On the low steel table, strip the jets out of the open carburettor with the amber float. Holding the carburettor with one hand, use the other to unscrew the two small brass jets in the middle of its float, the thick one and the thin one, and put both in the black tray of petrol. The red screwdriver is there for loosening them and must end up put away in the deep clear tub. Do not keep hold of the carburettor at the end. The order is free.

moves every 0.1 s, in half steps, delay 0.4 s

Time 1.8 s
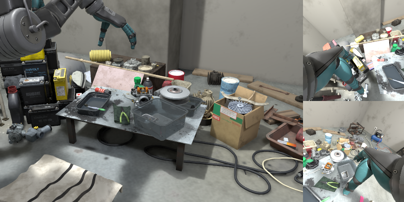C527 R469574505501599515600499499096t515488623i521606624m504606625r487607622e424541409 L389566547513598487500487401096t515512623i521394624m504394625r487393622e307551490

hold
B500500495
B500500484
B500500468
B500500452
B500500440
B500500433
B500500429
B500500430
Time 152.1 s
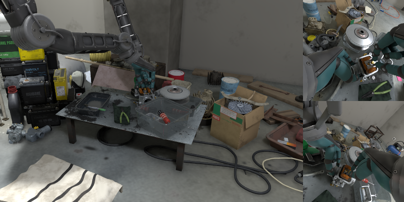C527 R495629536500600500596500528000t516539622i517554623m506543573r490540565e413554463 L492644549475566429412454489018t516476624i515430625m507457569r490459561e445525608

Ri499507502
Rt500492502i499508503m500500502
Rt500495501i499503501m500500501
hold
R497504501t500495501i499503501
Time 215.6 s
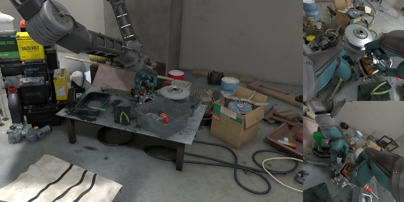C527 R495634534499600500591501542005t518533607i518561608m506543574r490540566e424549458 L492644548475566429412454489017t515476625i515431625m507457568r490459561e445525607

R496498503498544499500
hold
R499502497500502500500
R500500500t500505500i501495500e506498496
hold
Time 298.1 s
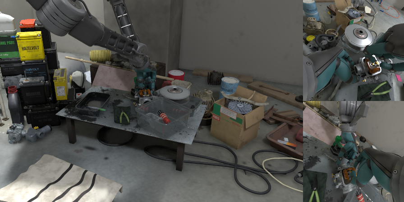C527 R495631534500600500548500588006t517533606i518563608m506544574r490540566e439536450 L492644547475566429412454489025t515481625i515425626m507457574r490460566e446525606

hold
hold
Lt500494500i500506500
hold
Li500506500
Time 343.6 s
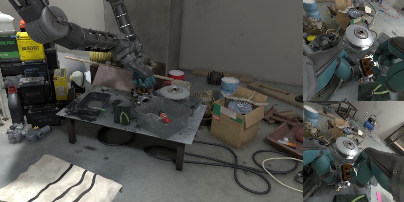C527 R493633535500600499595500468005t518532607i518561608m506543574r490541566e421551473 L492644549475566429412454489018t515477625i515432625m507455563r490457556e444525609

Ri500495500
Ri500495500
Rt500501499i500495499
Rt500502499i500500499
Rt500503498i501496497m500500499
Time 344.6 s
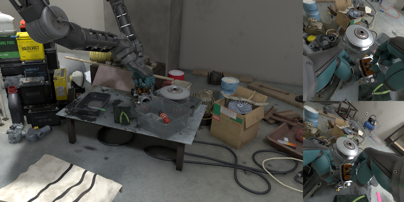C527 R493633535500600499595500468000t517538606i519554608m506544573r490541565e421551473 L492644549475566430412454489018t514477625i515432625m507455563r490457556e444525609

R498502499i501493496m500500498
Rt501507496m500500498r500501499
hold
Rt501509495i502492495m500500499r500501499
hold
Rt501510494i502490494m500500499r500500499
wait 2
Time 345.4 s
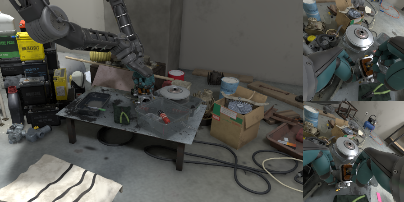C527 R494633535500600499595500468000t518538606i519553608m507544569r490541561e421551473 L492644549475566430412454489018t515477624i515432625m507455563r490457556e444525609

Rt503511493i502489493m500500499r500500498
hold
R496508498t503513492i502488492m500500498
R494512499500494500500
R494512499500464500500t503514492i502486491
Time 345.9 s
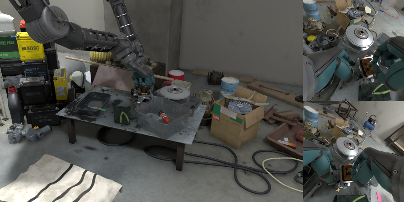C527 R494633535500600500595500468000t516538606i519553608m507544568r490542560e421551473 L492644549475566430412454489018t515477624i515432625m507455563r490457556e444525609

R495512497499430502500
R496512496499412502500t503515492i502485491m500501499r500501499e525486423
R496512496499408502500e537476429
R496514496499408502500t502516491i503484490m500501499e550464440
R493514496499412502500e562454457
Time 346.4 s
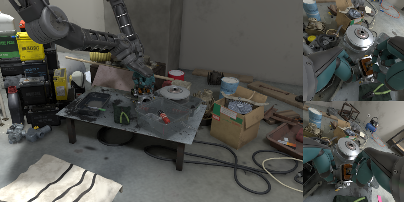C527 R494634536501600500599499485000t517538606i519554608m507544566r490542559e422551466 L492644549475566430412454489018t515477624i515432625m507455563r490457556e444525609

R493514496499426502500t501517490i503483489m500500499r500500499
R493514496499442502500
R491514496499450502500
R489514495499454502500
R491514496499464502500
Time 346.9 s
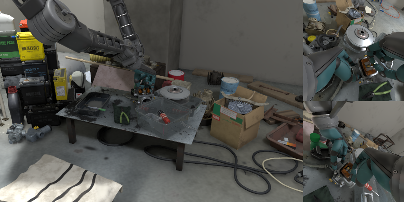C527 R495633536501600500579499561000t519538606i519553608m507545564r490543558e435540452 L492644549475566430412454489018t514477624i515432625m507455563r490457556e444525609

R490514493499472502500
R491514491497476501500t501518489i503483488m500500499r499501499
R493514492498476499500
R492514494498476499500
R492514494498476499500
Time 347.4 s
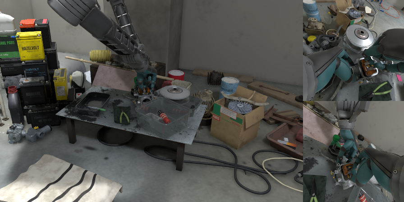C527 R495633536500600501549499587000t519538606i519553608m507545564r490543557e449527455 L492644549475566430412454489018t514477624i515432625m507455563r490457556e444525608

R493514492497476501500
R493514492499480502500
hold
hold
hold
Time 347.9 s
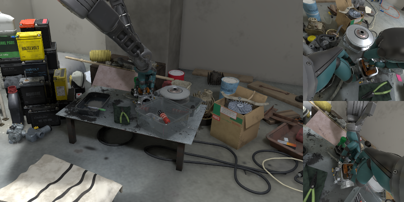C527 R495633537501600501530499595000t519538606i519554607m507545563r489543556e448528458 L492644549475566430412454489018t515477624i515432625m507455563r490457556e444525608

R495508493
R496504494
R497500496
R499498497
hold
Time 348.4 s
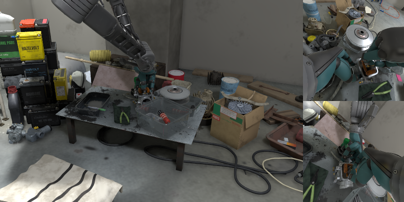C527 R495633537500600501524499597000t519538606i519553608m507545563r489543556e448529458 L492644549475566430412454489018t515477624i515432625m507455563r490457556e444525608

R500498500
hold
hold
R500502500
R501504498t501514491i503486491
R499506497t500505497i501495497
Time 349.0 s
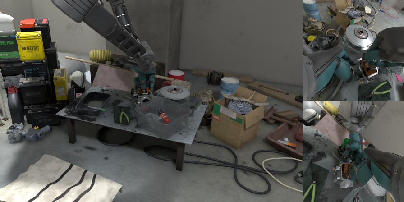C527 R495633536500600500524500597000t519538607i519553608m507545563r489543556e448529457 L492644549475566430412454489018t515477624i515433625m507455563r490457556e444525609

Rt500499500i500501500
Rt500497500i500503500
Rt500494501i499506500
Rt499493500i499508500m500499505r500498504
Rt499497500m500498507r501497506
Rt499500500i500502500m500499509r501497507
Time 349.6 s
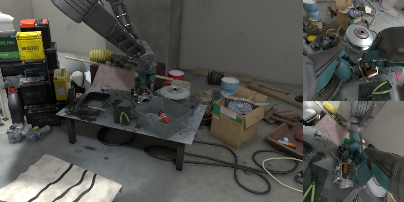C527 R495633537500600501524499597000t519538606i519554608m507545563r489543556e448529458 L492644549475566430412454489018t515477624i515433625m507455563r490457556e444525609

Rr500499506
R502500501498508499500i500499500m499501504r500500504
R501500498498516499500
R501498498500518500500r500500501e519476498
R502500496500518500500m500500501r500500501
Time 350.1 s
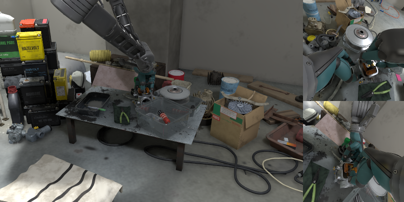C527 R495634536500600500524500597005t518532607i518561608m507543571r490540562e447530458 L492644549475566430412454489018t515477624i515433625m507455563r490457556e444525608

R503500499500520500500
R498500499500520500500e516480504
R499500497500520500500e504496493
R496500500502520501500
R500500500502520501500
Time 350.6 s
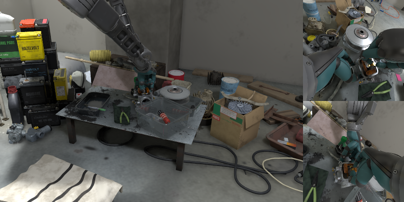C527 R495634536500600500537500593005t518533607i518561608m506544574r490540566e452523459 L492644549475566430412454489018t515477624i515433625m507455563r490457556e444525609

R501502498500528500500
R501500498500540500500
R499500497498548499500
R501500498499554497500e441554498
R500500500499568497500
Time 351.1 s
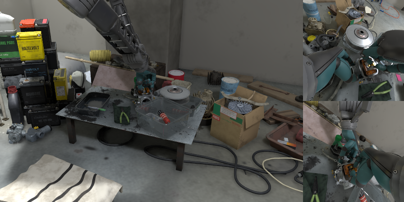C527 R495634536500600500553500585005t518533607i518561608m506543574r490540566e447529454 L492644549475566430412454489018t515477624i515433625m507455563r490457556e444525609

R500498500501582498500
R498498499501590498500e444544550
R496500500499590497500
R497498501498590499500
R497498501498582499500
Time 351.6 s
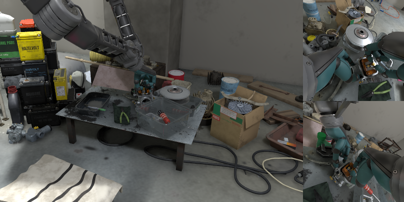C527 R494634535499600500589501546005t518533607i518561608m506543574r490540566e430545455 L492644549475566429412454489018t515477624i515433625m507455563r490457556e444525609

R498498504498550499500
hold
hold
hold
R500500500
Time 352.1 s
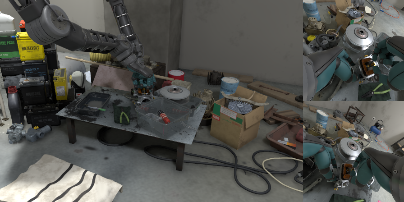C527 R493634535500600500596500471005t518533607i518561608m506543574r490540566e422550472 L492644549475566430412454489018t515477624i515433625m507455563r490457556e444525609

hold
hold
hold
hold
hold
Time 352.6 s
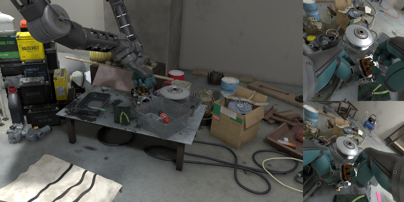C527 R493634535500600499595500468005t518533607i518561608m506543574r490540566e422550473 L492644549475566430412454489018t515477624i515433625m507455563r490457556e444525609

Rt499505500i500495500
hold
Rt500504500i501495500
Ri500495500
Ri500495500
Rt500501500i500499500
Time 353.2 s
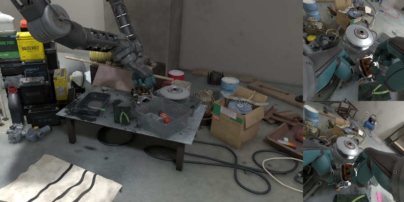C527 R493634535500600499595500468000t517536607i518558608m506543574r490540566e423550473 L492644549475566430412454489018t515477624i515433625m507455563r490457556e444525609

Rt500500498i501497498
Rt500502497i501496497m500500499r500500498
Rt500503498i501494498m500500498
Ri501495498m500500497r500500497 Lt504490498
Rt501504499i501494498
Rt501505498i501494497m500500498r500500498
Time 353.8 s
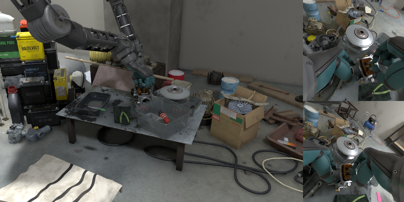C527 R493633535500600499595500468000t518538606i519554608m506543574r490540566e423550473 L492644549475566430412454489018t515477624i515433625m507455563r490457556e444525609

Rt501506497i501494496m500500498
Ri501493496r500501499
hold
Rt501507496i501492495m500500499r500501499
hold
Rt501509495i501491494m500500498r500500498
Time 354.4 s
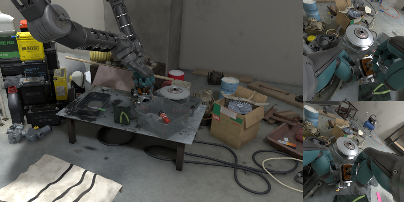C527 R494633535500600499595500468000t518538606i520553608m506544569r490541562e423550473 L492644549475566430412454489018t515477624i515433625m507455563r490457556e444525609

hold
Rt501510494i501489493
R496506500
R495508502500494500500
R496510500500464500500t503512493i502488492m500501499r500501499e510498462
R495510497500430500500e519494431
R496510496499412502500e525486423
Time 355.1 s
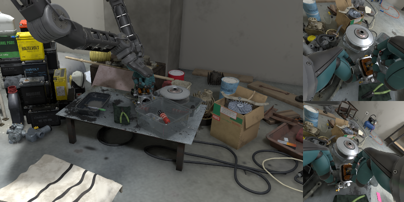C527 R494633535500600500595500468000t517538606i520553608m506544567r490541560e423550473 L492644549475566430412454489018t515477624i515433625m507455563r490457556e444525609

R495510497499408502500t503514492i503486491m500500499r500500499e534476432
R495512497499408502500e546464443
R494512499499410502500e559452458
R494512499502426501500t501515491i503485490m500500498r500500499e560450478
R492510498502440501500e556450494
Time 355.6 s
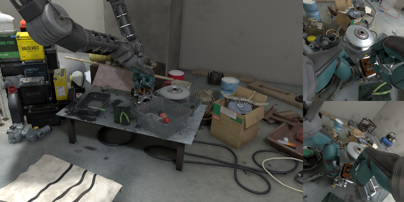C527 R495634536500600500597500526000t518537606i519553607m506544566r490542559e428546458 L492644549475566430412454489017t516476624i515433625m507455563r490457556e444525609

R489510499499448502500t501516491i504484490e560446510 Lt501491499
R491512500499454502500t501517490i504483489r500501499
R492512498499468502500
R488512496499478502500
R486512497499480502500e531462536
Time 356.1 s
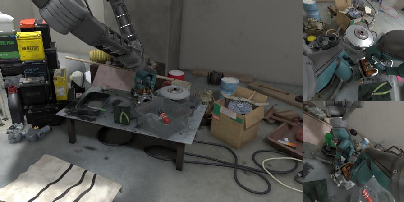C527 R495633536501600500562499579000t519537605i519553607m506544564r490542557e444533453 L492644549475566429412454489017t516476624i515433625m507455563r490457556e444525609

R493512496498482499500m500501499r500500499e526466537
R496512496496484498500e506494519
R494512495498484499500e487522496
R494510495499482502500e475534488
R494510495499482502500e471536490
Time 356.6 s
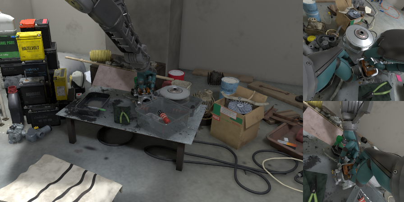C527 R495633536500600501543499590000t519537605i519553607m506545564r490543556e454521460 L493644549475566429412454489017t516476625i515433625m507455563r490457556e444525609

R494510495500482500500e473534496
R494510495498482499500e476530499
R494510495498488499500e484522501
R494510495500494500500e490512502
Re495508502
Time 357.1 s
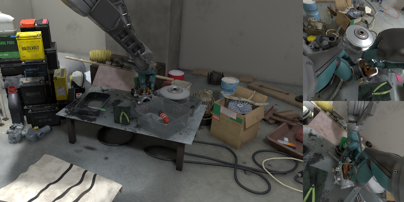C527 R495633537500600501529499596000t519537606i519553607m506545563r490543556e450526458 L492644549475566429412454489017t516476625i515432625m507455563r490457556e444525608

hold
hold
R496508496
R497502496
R497498496t500518489i504483488 Lt500492498
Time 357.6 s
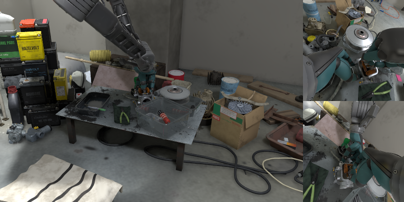C527 R495633537500600501523499597000t519537606i519553608m506545563r490543556e448529458 L492644549475566429412454489017t516476625i515432625m507455563r490457556e444525609

R498496499
R500496500
R502496501
hold
hold
R502502501
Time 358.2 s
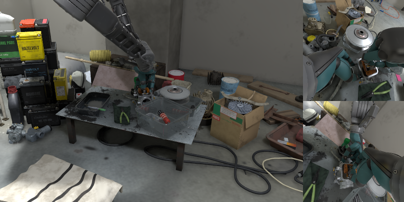C527 R495633536500600500523500597000t519538606i519553608m506545563r490543556e449528458 L492644549475566429412454489017t516476625i515433625m507455563r490457556e444525609

R501504498t500513491i503486490
R499506497t500505497i501495497
Rt500499500i500501500
Rt500497500i499503500
Rt500495501i499506501
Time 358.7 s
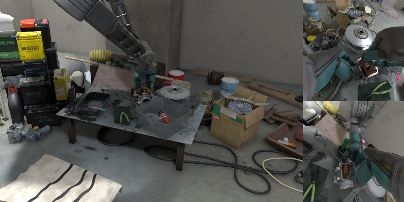C527 R495633536500600500523499597000t519538606i519553608m506545563r490543556e449528458 L492644549475566429412454489017t516476625i515433625m507455563r490457556e444525609

Rt500493502i499509500m500498503r500498504 Lt499491498
Rt499497500i499506500m500499503r500499505
Rt499500499i500503499m500498507r500499506
Rt499502499m500499507r500499506
Ri500499500m500500506r500499505
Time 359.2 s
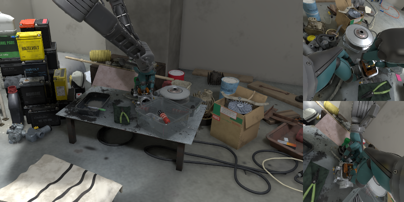C527 R495634536500600500523500597004t519533607i518559608m506545564r490543556e448529458 L492644549475566429412454489017t516476625i515433625m507455563r490457556e444525609

Rm500501504e492510498
R500500500m500500502e487514496
R500502500500510500500m500500502e495506493
R500500500498520499500e509490491
R501500498498528499500
